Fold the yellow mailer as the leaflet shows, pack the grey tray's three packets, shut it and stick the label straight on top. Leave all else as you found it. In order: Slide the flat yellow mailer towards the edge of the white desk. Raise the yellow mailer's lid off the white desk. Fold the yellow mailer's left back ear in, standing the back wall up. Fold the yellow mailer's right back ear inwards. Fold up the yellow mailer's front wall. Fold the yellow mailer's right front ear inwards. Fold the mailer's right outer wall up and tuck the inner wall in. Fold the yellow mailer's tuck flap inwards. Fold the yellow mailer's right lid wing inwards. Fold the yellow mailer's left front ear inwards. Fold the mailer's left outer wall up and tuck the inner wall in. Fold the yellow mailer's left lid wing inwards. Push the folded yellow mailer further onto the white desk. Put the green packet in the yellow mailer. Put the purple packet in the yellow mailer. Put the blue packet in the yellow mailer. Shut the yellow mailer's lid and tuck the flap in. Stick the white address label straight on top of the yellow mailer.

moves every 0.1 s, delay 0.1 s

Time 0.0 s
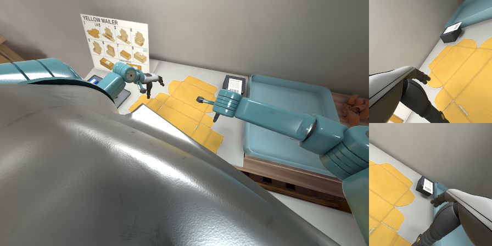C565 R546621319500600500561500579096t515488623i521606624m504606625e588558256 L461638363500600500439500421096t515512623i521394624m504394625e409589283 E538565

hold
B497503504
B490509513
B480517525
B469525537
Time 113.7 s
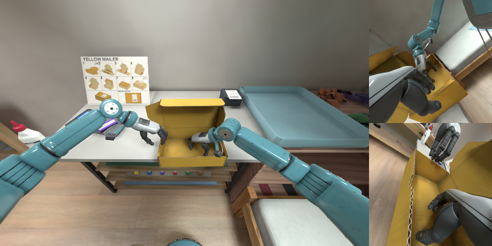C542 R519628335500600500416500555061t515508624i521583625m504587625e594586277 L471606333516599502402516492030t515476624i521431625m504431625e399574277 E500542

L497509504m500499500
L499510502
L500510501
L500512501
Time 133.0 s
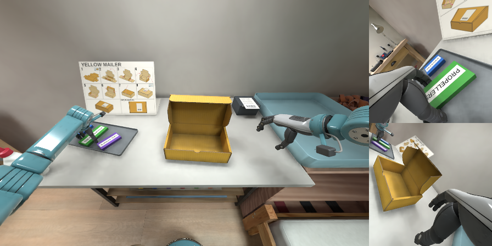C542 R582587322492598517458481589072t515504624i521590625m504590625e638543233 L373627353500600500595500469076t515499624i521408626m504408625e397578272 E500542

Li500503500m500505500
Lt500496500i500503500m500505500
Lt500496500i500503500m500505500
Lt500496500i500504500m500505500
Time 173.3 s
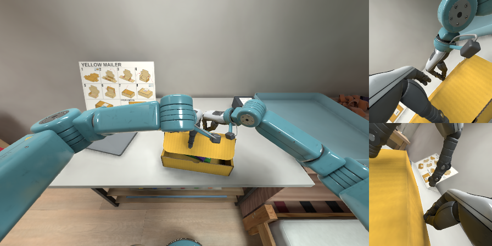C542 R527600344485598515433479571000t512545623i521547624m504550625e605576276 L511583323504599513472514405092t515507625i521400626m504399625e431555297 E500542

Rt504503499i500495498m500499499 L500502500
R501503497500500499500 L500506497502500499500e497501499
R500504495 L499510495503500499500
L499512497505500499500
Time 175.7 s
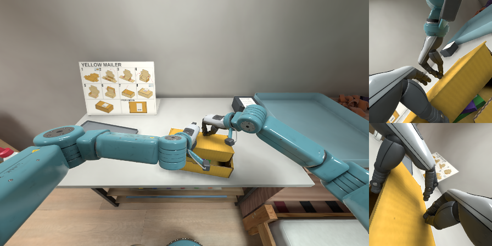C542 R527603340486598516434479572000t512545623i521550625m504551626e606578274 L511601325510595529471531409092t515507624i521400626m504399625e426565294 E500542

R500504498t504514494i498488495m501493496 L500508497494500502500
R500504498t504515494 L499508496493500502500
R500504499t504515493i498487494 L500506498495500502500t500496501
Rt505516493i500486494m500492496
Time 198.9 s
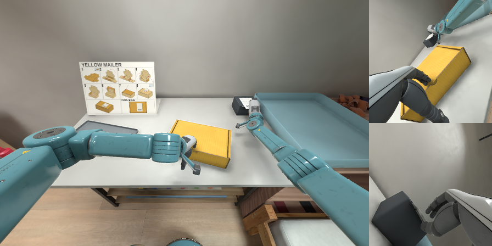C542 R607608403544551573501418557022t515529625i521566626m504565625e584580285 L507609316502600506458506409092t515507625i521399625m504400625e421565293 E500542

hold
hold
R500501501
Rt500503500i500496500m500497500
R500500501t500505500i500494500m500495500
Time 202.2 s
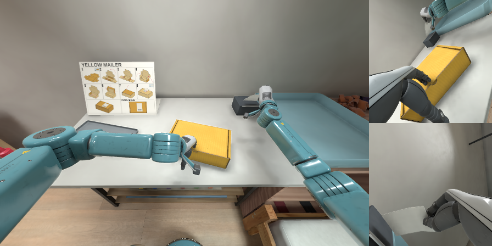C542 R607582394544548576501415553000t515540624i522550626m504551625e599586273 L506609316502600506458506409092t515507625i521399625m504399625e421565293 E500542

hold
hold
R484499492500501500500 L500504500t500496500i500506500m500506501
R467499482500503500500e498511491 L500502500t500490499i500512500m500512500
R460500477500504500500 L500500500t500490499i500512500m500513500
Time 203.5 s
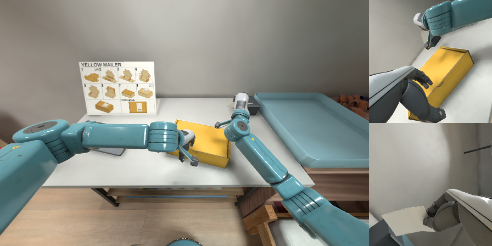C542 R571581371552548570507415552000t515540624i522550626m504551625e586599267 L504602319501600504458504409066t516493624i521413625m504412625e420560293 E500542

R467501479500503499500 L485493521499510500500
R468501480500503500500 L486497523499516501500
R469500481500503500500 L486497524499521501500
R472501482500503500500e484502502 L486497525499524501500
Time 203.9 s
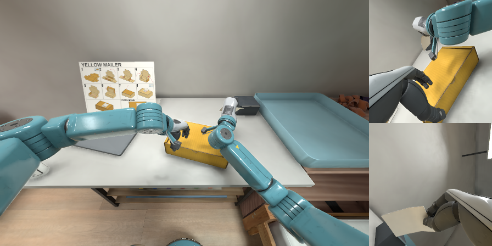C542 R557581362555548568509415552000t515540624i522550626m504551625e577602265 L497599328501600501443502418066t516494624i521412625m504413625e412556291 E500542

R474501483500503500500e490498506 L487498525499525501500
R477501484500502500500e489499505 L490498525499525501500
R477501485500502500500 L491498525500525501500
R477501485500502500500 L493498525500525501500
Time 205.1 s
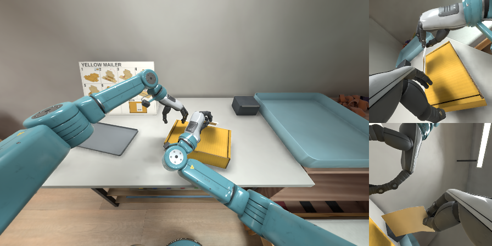C542 R524583338563548561515415551000t515539624i522550626m504551625e553602267 L491598357494600499401493486066t516494624i521412625m504413625e431550298 E500542

hold
hold
hold
hold
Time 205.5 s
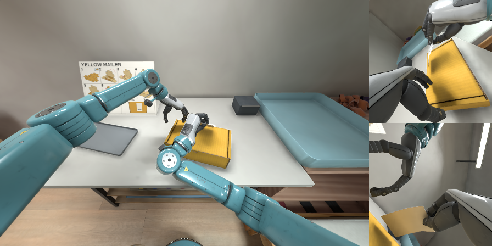C542 R522584337564548560515415551000t515539624i522550626m504551625e552602268 L491598358493600499402493484066t516494624i521412625m504413625e432550298 E500542

R500505503499501498500 L510500498
R501510505499501496500e503496505 L520500495500499501500
R501511503e505496506 L525501494
R500511498e504498503 L523501494500500502500
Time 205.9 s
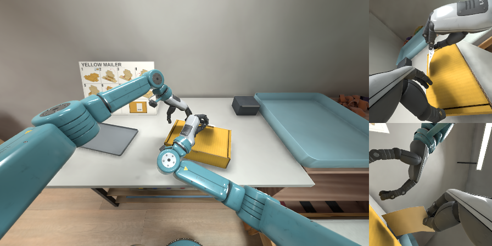C542 R522586339566546559513415551000t515539624i522550626m504551625e553601269 L496598357492600499402492483066t516494624i521412625m504413625e434550299 E500542

R497512493 L522501494
R497511491 L521500495500500501500
R497511489 L519502496
R497511489 L518502496500500501500
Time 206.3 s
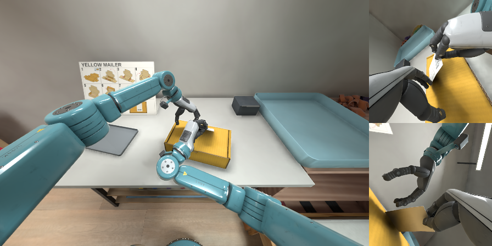C542 R521592335566546560513415551000t515539624i522550626m504551625e554602268 L506598354490600499402490484066t516494624i521412625m504413625e442549299 E500542

R497512491 L516502496
R497513492500500499500 L515502496
R498514493 L514503497500500501500
R498514494 L513504497
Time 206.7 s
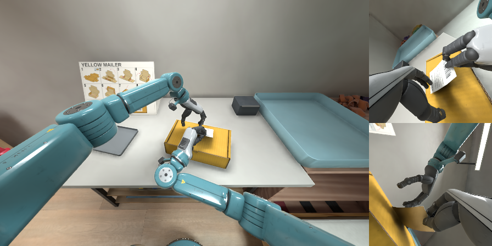C542 R520597332566545560512415551000t515539624i522550626m504551625e554604264 L513599353489599498402489484066t516494624i521412625m504413625e448550299 E500542

R499513495m500495497 L511504497
R499512496 L509504498
R499512497 L508504498
R499511497 L507505498
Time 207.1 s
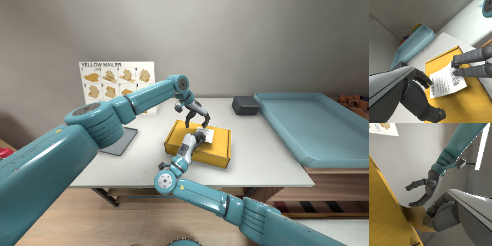C542 R520602330566545560512415551000t515539624i522550626m504550625e553606262 L517601352489599498402489484066t516494624i521412625m504413625e451550298 E500542

R499509498e500500501 L505505499500500501500
R499508499e501498504 L503505500e505498500
R500505499e501498503 L502506500
L501507500
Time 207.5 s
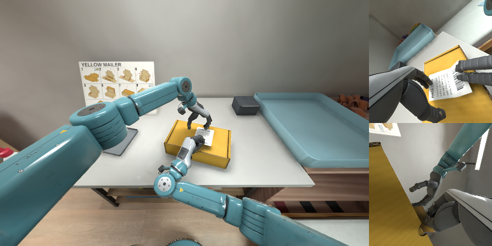C542 R519606329566545560512415551000t515539624i522550626m504550625e553605262 L519603352488599498402488484066t516494624i521412625m504413625e453550298 E500542

L500510499
L500512500
L500508500
L499505500
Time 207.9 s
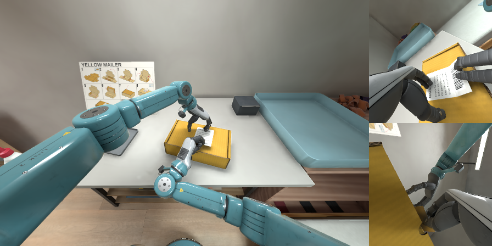C542 R520606329566545560512415551000t516539624i522550626m504550625e554605263 L519606352488599498402488484065t516494624i521413625m504414625e454552298 E500542

hold
hold
Rt501505499i499496499m500498499 Lm500498501
Rt499500500i500499500m500499500
Rt500499500i500501500m500501500
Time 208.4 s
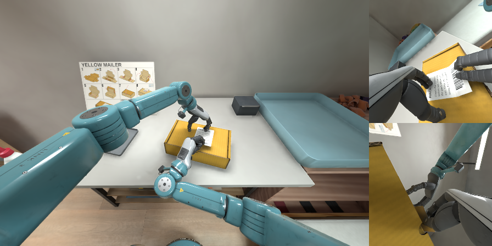C542 R520606329566545560512415551000t516539624i522550626m504550625e554605263 L519606352489599499402489484065t516494624i521413625m504414625e453552298 E500542

Rt500499500i500502500m500502500 Li501498500m499498501
Rt500498500i500503500m500503500 Lm499497501
Rt500497500i500503500m500504500
Rt499490499i500513500m500510500
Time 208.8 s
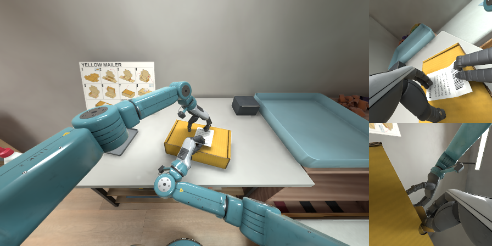C542 R520606329566545560512415551000t516537624i522552626m504552625e554605263 L519606352489599499402489484065t516494624i521413625m504414625e453552298 E500542

Rt499485499i500515500m500513500
Rt499485499i500511500
R500500500t498487500 Li500498500m499496501
Rt498488500
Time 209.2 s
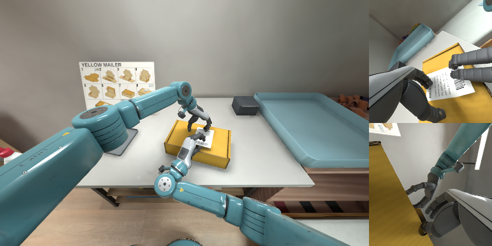C542 R520605329566545560512415551023t516528623i522566626m504565625e554605263 L519606352489599499402489484065t516494624i522413625m504414625e453552298 E500542

Rt498488501i499500500
Li499499500
R500502499
R500502498t498489501
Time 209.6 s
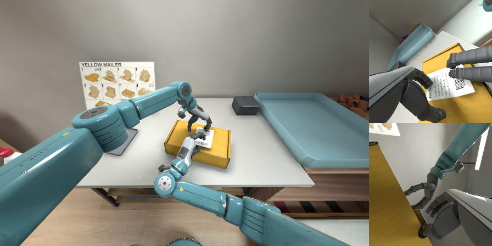C542 R520605330566545560512415551026t516526623i521567626m504566625e554605263 L519606352489599499402489484066t516494624i521412625m504413625e453552298 E500542

R500501497 Lm500496502
R498500493t498489501
R496500486
R494499482499500500500t496490501
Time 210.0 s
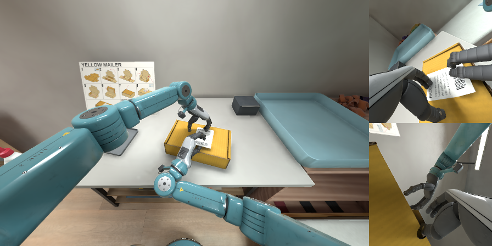C542 R520604329566545560512415551028t517524624i521567626m504566625e554605263 L519606351489599499402489484065t516494624i521412625m504414625e453552298 E500542

R493497481 Lm499493501
R501497484498498502500t497492501 L499503501i500501500
R512496486496493504500t498494501e522510485 L499499500
R523494486493488507500t499496501e535515476 L498495493m499494501
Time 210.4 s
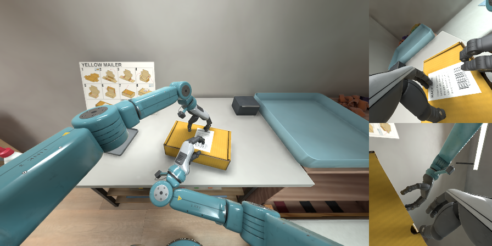C542 R518603322565547560513416552032t514520624i521567626m504566625e554607260 L519606352489599499402489484066t516494624i521412625m504413625e453552298 E500542

R532492487491485509500t501504500e545514470 L495492480
R535491491490483510500t502510500e550508470 L493494473m500501500
R536491496489483509500t502510499e550502473 L492501475m500504499
R537491502489483508500 L495506484
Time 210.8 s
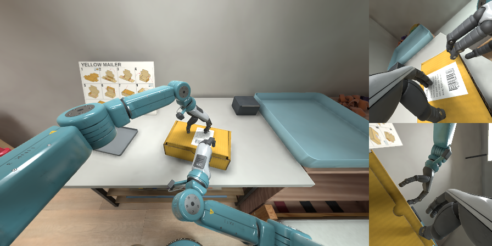C542 R529600317545562564510425565032t514520625i521567626m504566625e571612249 L517604345488599499402488484068t516494624i521413625m504408626e444551299 E500542

R538492508489484508500 L498509492499500500500m500503499
R539492514488484508500 L500509498i501500500
R539493517486483507500t500501500 L500508499
R540493520486483505500e566453503 L500506500m501501500
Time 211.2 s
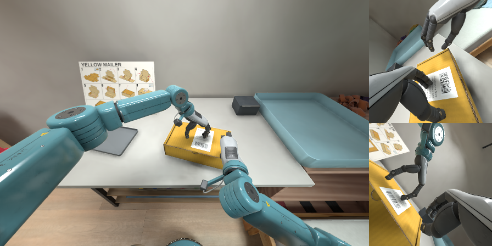C542 R544597320521577561501438578025t515526624i521567626m504566625e595606244 L516606340488599498402488483066t516494624i521413625m504412625e439553298 E500542

R540494523485483505500 L499505500m501500501
R541495526484484504500 L499503500
R541494527484484503500 L499500499
R541494528484484503500 L497496495
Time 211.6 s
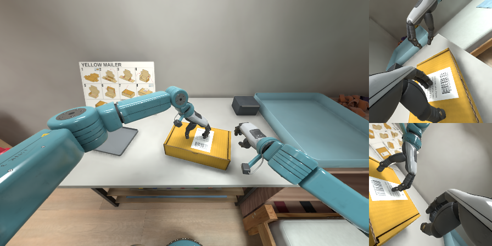C542 R561595329503589546483455588025t515527624i521567626m504566625e621584245 L516607340489599499402489483066t516494624i521413625m504413625e439553298 E500542

R541493529484484502500 L495492487
R536494527486486501500 L494492480
R527495522489489501500 L492498474e478495498
R517498515493493500500 L493504478
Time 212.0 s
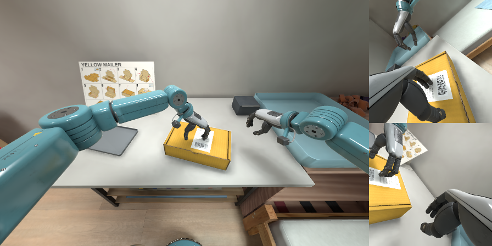C542 R577592340494597525464475590025t515527624i521567626m504566625e630567248 L514604335488599499402488483066t516494624i521413625m504413626e434552298 E500542

R508499507496496500500 L496508487
L499509494
L500507499
hold
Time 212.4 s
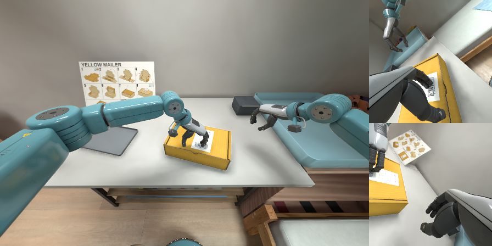C542 R582592344491598517458481589025t515527624i521567626m504566625e628566252 L512607329488599499402488483066t516494624i521413625m504413625e429553297 E500542

L499500500
L498493500
L498484500m499499500
L494479501500499500500
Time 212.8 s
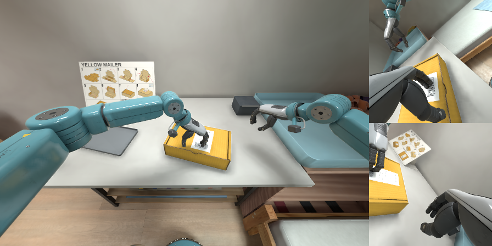C542 R582592344492598517458481589025t515527624i521567626m504566625e628566252 L512605329488599498402488483066t516494624i522413625m504413626e429551297 E500542

L487480501500498499500
L477482501500498498500
L467483502500498498500m501500500
L458485503500497498500
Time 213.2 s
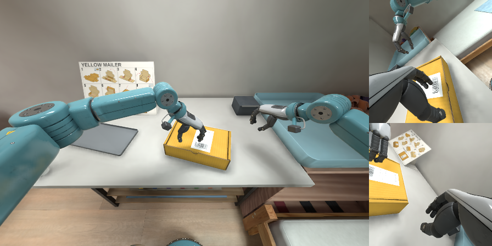C542 R582592344492598517458481589025t515527624i521567626m504566625e628566252 L507598329490599498402490481066t516494624i522413625m503412625e423549297 E500542

L451487503500496497500e456494483
L447489503501495496500
L445490503501495496500
L444492503500495496500
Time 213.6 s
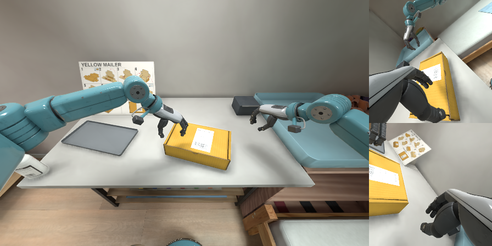C542 R582592344491598517458481589025t515527624i521567626m504566625e628566252 L484591331495600499403495475066t516494624i522413625m504412625e401547287 E500542

L444493504500495497500
L457495503501496498500
L479498501
hold
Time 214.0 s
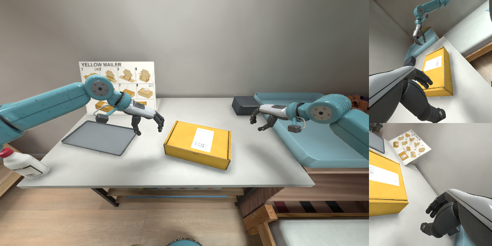C542 R582592344492598517458481589025t515527624i521567626m504566625e629566252 L465589332500600500405500469066t516494624i522413625m504412625e390548278 E500542

hold
hold
hold
R500500500
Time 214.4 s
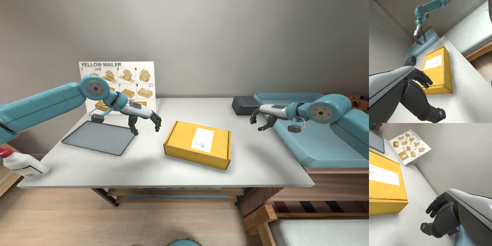C542 R582592344492598517458481589025t515527624i521567626m504566625e628566252 L464588332500600500405500469066t516494624i522413625m504412625e389548277 E500542

hold
hold
R500500499
hold
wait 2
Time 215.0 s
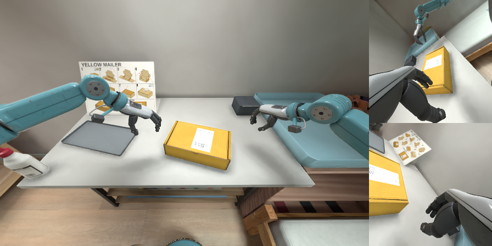C542 R582592343492598517458481589025t515527624i521567626m504566625e629566252 L464588332500600500405500469066t516494624i522413625m504412625e390548278 E500542

hold
hold
hold
hold
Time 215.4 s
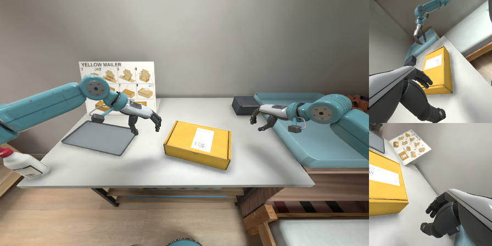C542 R582592343492598517458481589025t515527624i521567626m504566625e629566252 L464588332500600500405500469066t516494624i522413625m504412625e390548278 E500542

hold
hold
hold
hold
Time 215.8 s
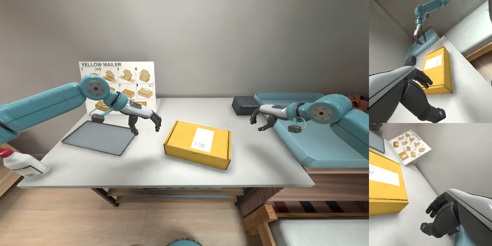C542 R582592343492598517458481589025t515527624i521567626m504566625e629566252 L464588332500600500405500469066t516494624i522413625m504412625e390548278 E500542

done
